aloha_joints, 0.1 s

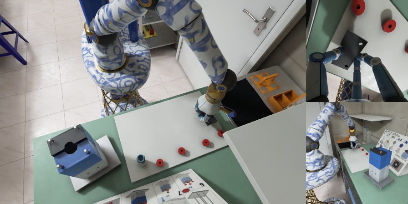R joints -32 40 8 95 -9 44 130, 461 312 879, 3 0 -100, 9 -100 0, 20, tips 0 -43 146, 4 3 146, -5 3 146. Torso joints 540. Base. Camera 671 -16 1535, -46 19 -87, 33 94 3
[-0.563, 0.706, 0.146, 1.653, -0.160, 0.767, 2.268, 0.14, 0.000, -0.043, 0.146, 0.004, 0.003, 0.146, -0.005, 0.003, 0.146, 0.540, 0.000, 0.000, 0.000]

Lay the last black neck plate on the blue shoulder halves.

[-0.508, 0.523, 0.149, 1.803, -0.209, 0.710, 2.133, 0.25, 0.000, -0.009, 0.134, -0.032, -0.018, 0.109, 0.029, -0.016, 0.112, 0.540, 0.000, 0.000, 0.000]
